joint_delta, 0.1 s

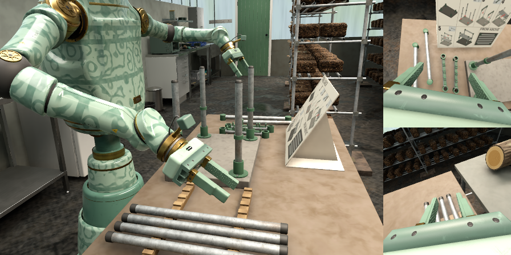R joints 39 68 -64 93 6 -36 -83, 562 -468 180, 85 -15 -50, -17 -99 0, 44. L joints 4 80 -6 107 -119 60 -13, 476 455 278, 57 -15 -81, -26 -97 0, 110. Torso joints 403. Base. Camera 662 -1010 483, -28 91 -30, 96 28 -4

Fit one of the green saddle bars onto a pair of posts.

R501500500507503492500500 L490502507495509493494500 B500478500
